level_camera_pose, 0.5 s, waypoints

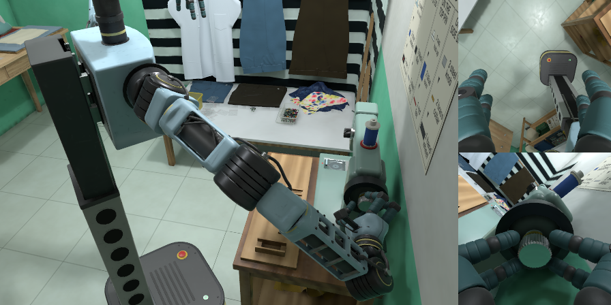R 288 614 620, 27 1 96, 62 -77 -17, 29, tips 19 -23 109, 19 23 109, -19 23 109, -19 -23 109. L -153 344 1308, 0 100 0, 48 0 -88, 112, tips 19 66 131, 19 -66 131, -19 -66 131, -19 66 131. Base. Camera 819, -3 59 80, 100 5 0
R572653405527501596562423483029t500500500i500500500m500500500r500500500 L462586577500600500548500412112t500500500i500500500m500500500r500500500 B500500500

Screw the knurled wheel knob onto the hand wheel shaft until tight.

R572653405527500596457411512029m500499500
